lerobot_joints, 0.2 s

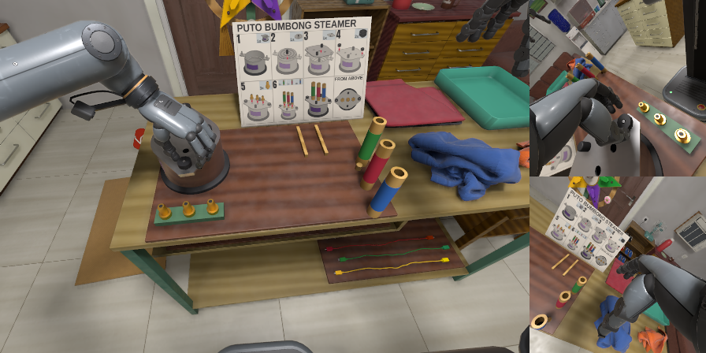R joints 50 122 -26 119 110 -66 29, 495 -381 1162, 0 0 -100, 100 0 0, 96, tips 17 -13 122, 29 106 123, 6 107 125, -18 107 121. L joints 68 73 -57 111 124 -73 -56, 496 134 953, 0 1 -100, 27 96 1, 40, tips 16 -17 123, 26 -74 124, 6 -74 124, -15 -74 121. Torso joints 576. Camera 126 -5 1326, 64 -4 -77, -6 -100 0
{"right_j1.pos": 50.1, "right_j2.pos": 121.6, "right_j3.pos": -26.1, "right_j4.pos": 119.3, "right_j5.pos": 109.6, "right_j6.pos": -66.2, "right_j7.pos": 29.2, "right_grip.pos": 100, "right_thumb_x.pos": 16.8, "right_thumb_y.pos": -12.7, "right_thumb_z.pos": 121.9, "right_index_x.pos": 29.1, "right_index_y.pos": 106.0, "right_index_z.pos": 123.5, "right_middle_x.pos": 5.6, "right_middle_y.pos": 107.0, "right_middle_z.pos": 124.6, "right_ring_x.pos": -18.0, "right_ring_y.pos": 106.8, "right_ring_z.pos": 121.1, "left_j1.pos": 68.1, "left_j2.pos": 72.9, "left_j3.pos": -56.5, "left_j4.pos": 110.7, "left_j5.pos": 124.2, "left_j6.pos": -73.1, "left_j7.pos": -56.4, "left_grip.pos": 42, "left_thumb_x.pos": 16.5, "left_thumb_y.pos": -17.5, "left_thumb_z.pos": 123.3, "left_index_x.pos": 26.0, "left_index_y.pos": -74.1, "left_index_z.pos": 124.5, "left_middle_x.pos": 5.6, "left_middle_y.pos": -74.2, "left_middle_z.pos": 124.4, "left_ring_x.pos": -15.0, "left_ring_y.pos": -74.2, "left_ring_z.pos": 121.0, "t1.pos": 576.5}

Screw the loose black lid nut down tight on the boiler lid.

{"right_j1.pos": 50.2, "right_j2.pos": 121.8, "right_j3.pos": -26.3, "right_j4.pos": 119.4, "right_j5.pos": 109.8, "right_j6.pos": -66.1, "right_j7.pos": 29.1, "right_grip.pos": 100, "right_thumb_x.pos": 16.8, "right_thumb_y.pos": -12.7, "right_thumb_z.pos": 121.9, "right_index_x.pos": 29.1, "right_index_y.pos": 105.9, "right_index_z.pos": 123.5, "right_middle_x.pos": 5.6, "right_middle_y.pos": 107.0, "right_middle_z.pos": 124.6, "right_ring_x.pos": -18.0, "right_ring_y.pos": 106.8, "right_ring_z.pos": 121.1, "left_j1.pos": 68.9, "left_j2.pos": 71.0, "left_j3.pos": -56.9, "left_j4.pos": 109.4, "left_j5.pos": 123.5, "left_j6.pos": -73.1, "left_j7.pos": -55.7, "left_grip.pos": 39, "left_thumb_x.pos": 16.4, "left_thumb_y.pos": -19.6, "left_thumb_z.pos": 123.1, "left_index_x.pos": 25.8, "left_index_y.pos": -74.0, "left_index_z.pos": 124.5, "left_middle_x.pos": 5.6, "left_middle_y.pos": -74.3, "left_middle_z.pos": 124.3, "left_ring_x.pos": -15.0, "left_ring_y.pos": -73.6, "left_ring_z.pos": 120.9, "t1.pos": 576.4}
